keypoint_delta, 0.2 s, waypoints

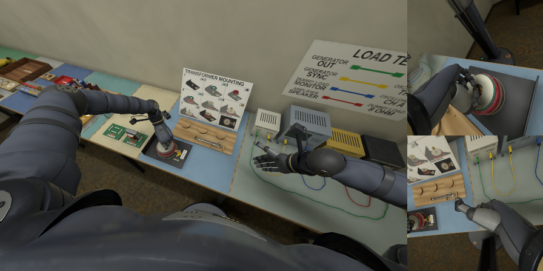R 196 507 194, -81 58 -1, 49 70 52, 30, tips 86 61 87, 21 106 124, 4 107 125, -13 107 121, -29 103 103. L -213 668 363, 0 100 0, -49 0 87, 3, tips 18 -34 107, 18 -58 108, 7 -45 63, -11 -42 56, -22 -42 51. Base. Head 10 57. Camera 735, 0 84 54, 100 0 0

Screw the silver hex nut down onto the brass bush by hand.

R500500500502503503497497498t500500500i500499500m500500500r500500500l501501499 L500501501498500504503500496t500504500i499496500m500500500r500500500l500500500 B500500500 E500500
